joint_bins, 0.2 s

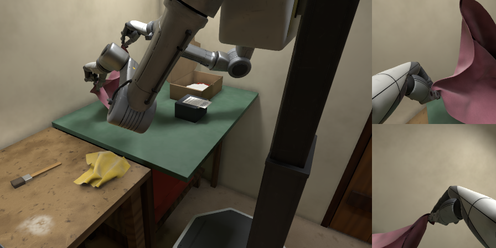R joints 14 16 -32 110 -32 -54 51, 664 -139 1099, 64 0 -77, 77 1 64, 0, tips 18 48 135, 17 63 135, 7 49 67, -11 47 60. L joints 24 15 -45 91 -14 -57 54, 674 52 953, 30 -4 -95, -94 13 -31, 0, tips 17 -44 135, 18 -55 136, 7 -49 68, -11 -47 60. Torso joints 913. Base. Camera -127 728 1350, 41 -76 -50, -87 -49 3

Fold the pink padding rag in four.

128 128 128 128 128 128 128 0 128 128 128 128 128 128 128 128 128 128 128 128 128 130 126 128 127 129 131 0 128 128 128 128 128 128 128 128 128 128 128 128 128 128 128 128
